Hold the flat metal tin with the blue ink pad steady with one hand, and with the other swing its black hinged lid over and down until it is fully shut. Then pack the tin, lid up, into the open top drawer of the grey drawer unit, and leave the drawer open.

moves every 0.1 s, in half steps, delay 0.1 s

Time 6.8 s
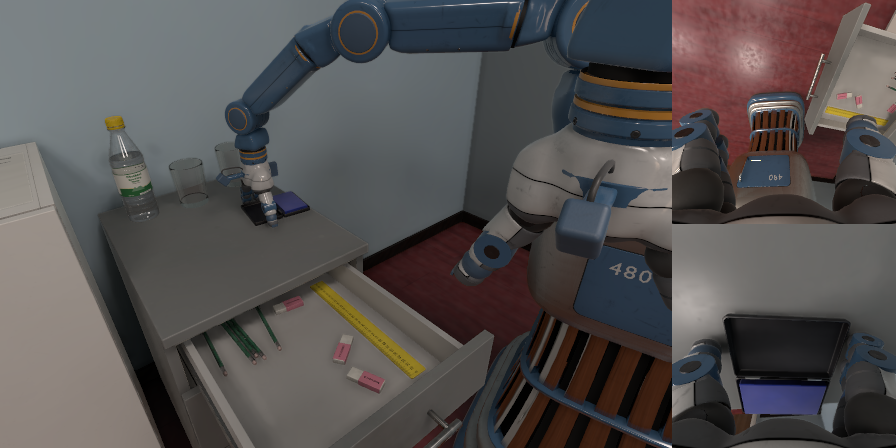C529 R451607464499600501451499587114t500429615i515569618m485570617e511512437 L539546305500600500420500560115t500572616i515429617m485429617e605460330

Rt500505500i500497499m500495500
R506500492500510500500t500505500i500496500m500495500
R514500481500528500500t500506500i500496500m500495500
R524498463500546500500t500501500i500495500m500499500
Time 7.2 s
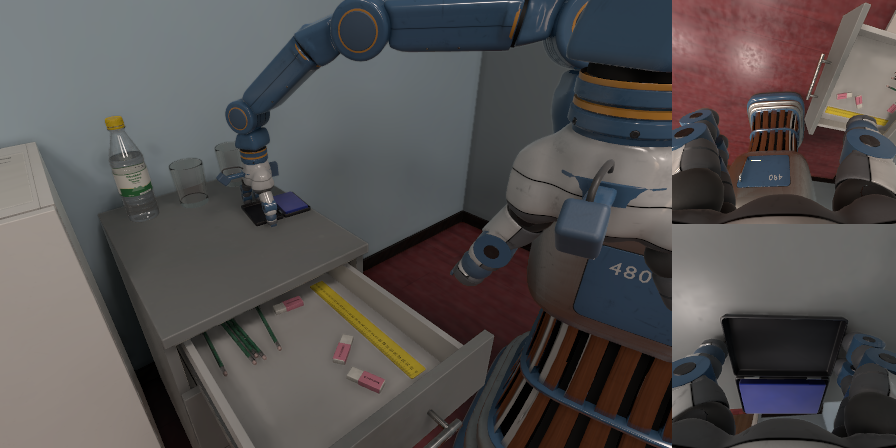C529 R451607463499600501454499589106t500435616i515564618m485564617e511510437 L539546305500600500420500560115t500572616i515429617m485429617e605460330

R534500453500560500500t500503501i500499500m500497501
R541500448500570500500t500505502i500497501m500495502
R546498447500572500500t500509503i500496502m500493502
R550498445500574500500t500508502i500495502
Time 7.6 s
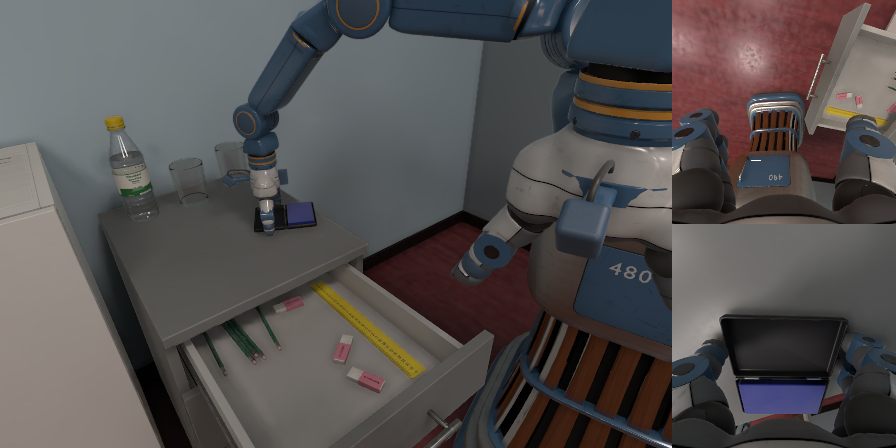C529 R458607454499600501496499600105t500436616i515563617m485564617e510500429 L539546305500600500420500560115t500572616i515429617m485429617e605460330

R553500445501574498500i500493502m500492502
R556500444501574498500
R557500442500572500500
R557500442500562500500
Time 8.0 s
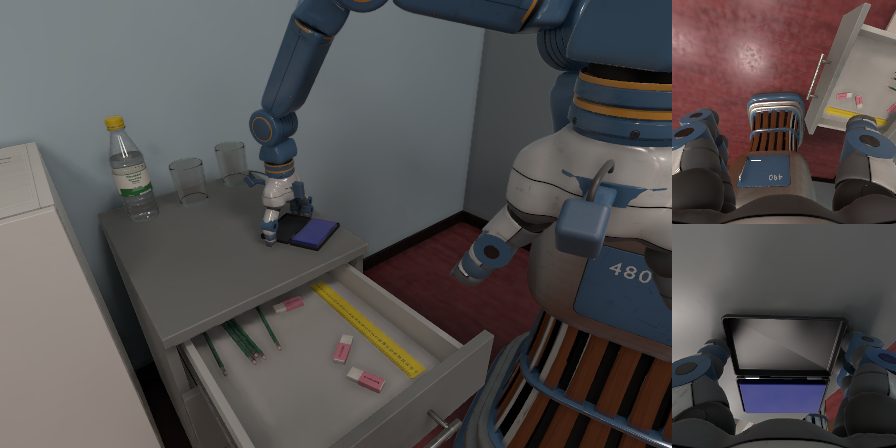C529 R470607441500600502551498586103t500437616i515563618m485563617e511491418 L539546305500600500420500560115t500572616i515429617m485429617e605460330

R551500443498548499500
R540500452498530499500
R528500466501512498500
R515500479
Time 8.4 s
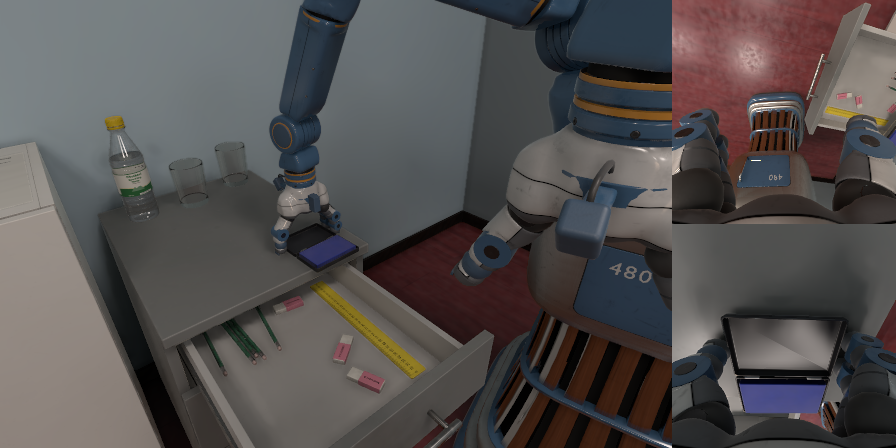C529 R480607429501600501579499561103t500437616i515563618m485563617e513485410 L539546305500600500420500560115t500572616i515429617m485429617e605460330

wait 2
Ri500495501m500493501
Rt500503501i500498501m500497501
R500500500500500500500t500499500i500501500m500501500
hold
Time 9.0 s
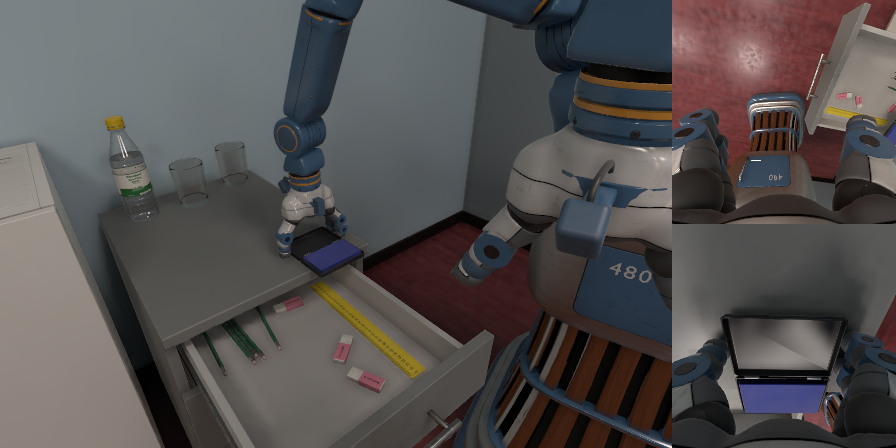C529 R482607427501600501579498561104t500436616i515563618m485563617e513484408 L539546305500600500420500560115t500572616i515429617m485429617e605460330

Rt500498500i500502500m500502500
Rt500497500i500502500m500502500
Rt500496500i500504500m500503500
Rt500492499i500509498m500507499
Rt500489496i500509497m500508498
Rt500489495m500507497
